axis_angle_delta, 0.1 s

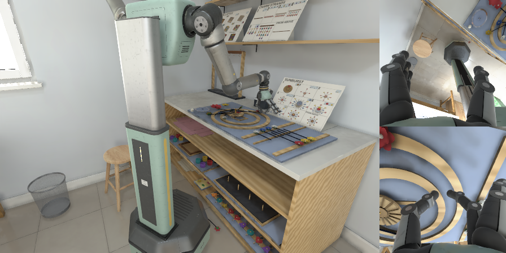R 576 -416 878, 0 -12 -99, -29 -95 11, 16, tips 0 -17 145, 23 99 132, 0 16 146, -23 102 129. L 410 330 1315, 0 0 -100, 0 -100 0, 126, tips 0 76 145, 23 -74 147, 0 -74 147, -23 -74 147. Base. Camera -782 -694 1308, 77 50 -38, 54 -84 -2

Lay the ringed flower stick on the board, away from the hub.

right position: 1.8 1.5 0.0; rotation: -0.01 0.02 1.00 23.1; gripper: 1.5; thumb: 0.0 0.1 0.0; index: 0.0 0.4 -0.4; middle: 0.0 0.0 0.0; ring: 0.0 0.0 0.0
left position: 0.0 0.0 0.0
base: 0.0 0.0 0.0
